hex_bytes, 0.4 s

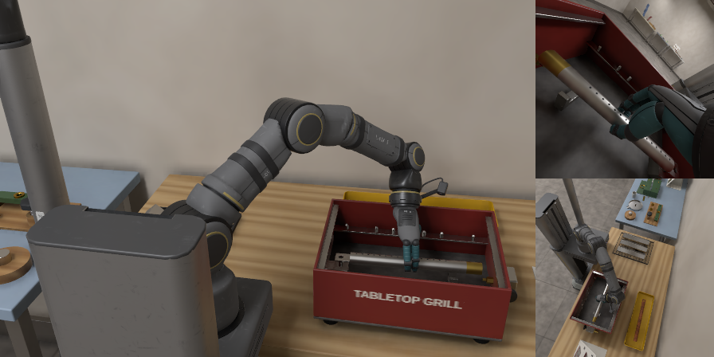R 265 715 954, 6 100 -4, -23 -2 -97, 19, tips 13 22 105, 20 53 106, 6 53 105. Base. Camera 1621, -2 47 88, 100 4 0

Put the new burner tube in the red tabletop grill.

7F27F789C800800800F32800800800800800800800800800800800800
